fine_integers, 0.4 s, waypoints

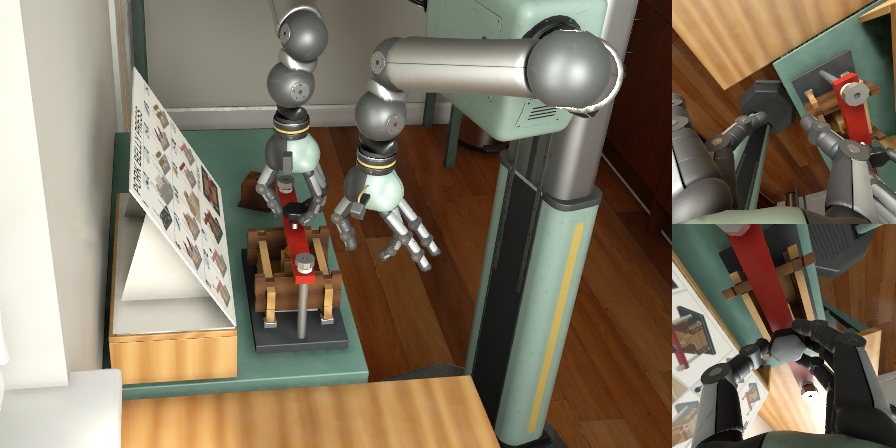R 469 41 198, -4 4 -100, -85 52 5, 40, tips 0 -26 145, 23 18 145, 0 31 147, -23 19 145. L 415 219 223, 0 0 -100, 67 -74 0, 38, tips 0 29 145, 23 -102 129, 0 -27 146, -23 -103 129. Base. Camera 1033 1304 1078, -38 -74 -55, -91 42 6
46909,4111,19849,15283,-27265,-830,3969,0,-2608,14472,2303,1787,14482,0,3131,14694,-2303,1938,14547,41521,21889,22318,-29306,-11259,-27,3774,0,2887,14511,2303,-10243,12906,0,-2657,14623,-2303,-10252,12922,0,0,0

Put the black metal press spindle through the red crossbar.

46729,3917,19742,1691,-31440,-862,2498,0,-2208,14372,2303,1669,14466,0,2531,14594,-2303,1130,14346,41549,21888,22321,-29300,-11257,-33,3723,0,2879,14520,2303,-10210,12937,0,-2635,14616,-2303,-10243,12930,8,-5,-4
